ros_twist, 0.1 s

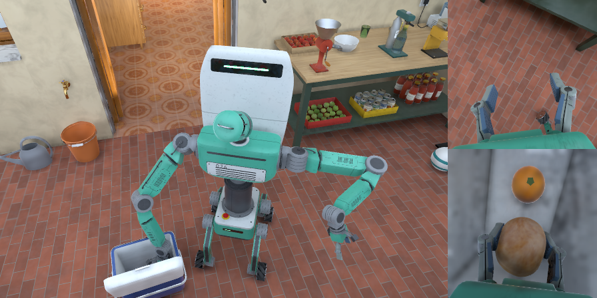R 355 -409 118, 10 -18 -98, -87 -49 0, 65. L 318 555 606, 18 40 -90, 91 -41 0, 90. Base. Camera 1191 184 1969, -72 -16 -68, -21 98 -1

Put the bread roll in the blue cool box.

right_twist: {linear: {x: -0.004, y: -0.001, z: -0.121}, angular: {x: 0.00, y: 0.00, z: 0.00}}
right_gripper: {position: 0.065}
left_twist: {linear: {x: 0.000, y: 0.000, z: 0.000}, angular: {x: 0.00, y: 0.00, z: 0.00}}
left_gripper: {position: 0.090}
cmd_vel: {linear: {x: 0.000, y: 0.000}, angular: {z: 0.00}}
